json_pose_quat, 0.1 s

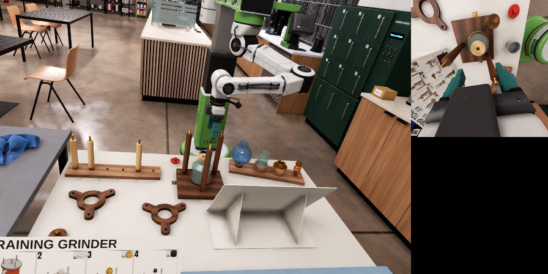R 653 -161 291, 0 -1 -100, -100 -5 0, 72. Base. Camera 1695 -423 818, -86 20 -47, 14 98 15
{"arm": {"position": [0.653, -0.161, 0.291], "rotation": [0.001, 0.724, -0.690, 0.004], "gripper": 0.072}, "base": [0.000, 0.000, 0.000]}

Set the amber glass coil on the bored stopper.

{"arm": {"position": [0.646, -0.115, 0.310], "rotation": [0.001, 0.792, -0.611, 0.004], "gripper": 0.058}}
